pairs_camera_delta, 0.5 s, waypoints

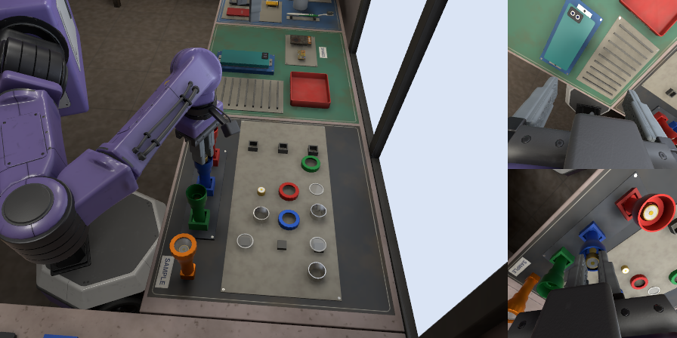R -110 -33 809, -4 65 75, 54 -62 57, 19. L -17 -446 1040, -4 66 75, 35 72 -60, 94. Base. Camera 722, 4 -66 -75

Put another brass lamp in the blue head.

R: position x=+0 y=+1 z=+1 grip=+14 | L: position x=+0 y=+0 z=+0 | base forward=+0 left=+0 turn_left=+0.0
